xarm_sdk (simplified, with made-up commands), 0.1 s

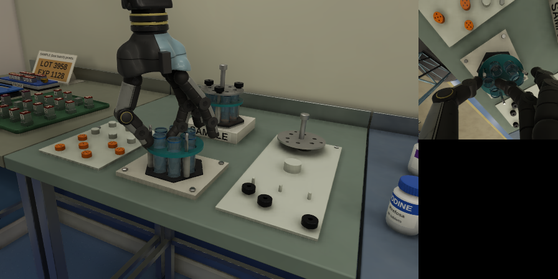R 390 -266 85, 4 -5 -100, 66 -75 7, 24, tips 0 -24 176, 30 96 175, 0 23 178, -30 95 176. Camera -119 -462 295, 91 18 -37, 21 -98 4
arm.set_servo_cartesian([390.1, -266.2, 85.3, 176.1, 0.2, 41.2])
arm.set_gripper_position(134)
arm.move_thumb(0.0, -23.9, 175.7)
arm.move_index(30.3, 96.0, 175.2)
arm.move_middle(0.0, 23.4, 177.5)
arm.move_ring(-30.3, 94.7, 175.6)

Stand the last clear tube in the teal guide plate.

arm.set_gripper_position(177)
arm.move_thumb(0.0, -28.0, 175.7)
arm.move_index(30.3, 101.3, 172.8)
arm.move_middle(0.0, 26.9, 177.6)
arm.move_ring(-30.3, 100.1, 173.2)
